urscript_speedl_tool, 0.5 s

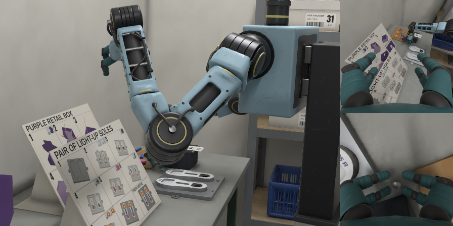R -22 583 1827, -7 99 -8, -76 0 65, 18, tips 19 -18 109, 19 17 109, -19 17 109, -19 -18 109. L -117 138 1339, -8 57 82, 100 0 9, 85, tips 19 51 131, 19 -51 131, -19 -51 131, -19 51 131. Base. Camera 592, 1 19 98, 100 -3 0

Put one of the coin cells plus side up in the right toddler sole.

speedl(in_tool([-0.002, 0.000, 0.029, 0.01, -0.02, 0.00]), a=5) # right
rq_move(213) # right
set_thumb([0.000, 0.000, 0.000]) # right
set_index([0.000, 0.000, 0.000]) # right
set_middle([0.000, 0.000, 0.000]) # right
set_ring([0.000, 0.000, 0.000]) # right
speedl(in_tool([0.000, 0.000, 0.000, 0.00, 0.00, 0.00]), a=5) # left
rq_move(59) # left
set_thumb([0.000, 0.000, 0.000]) # left
set_index([0.000, 0.000, 0.000]) # left
set_middle([0.000, 0.000, 0.000]) # left
set_ring([0.000, 0.000, 0.000]) # left
set_base([0.000, 0.000, 0.000])
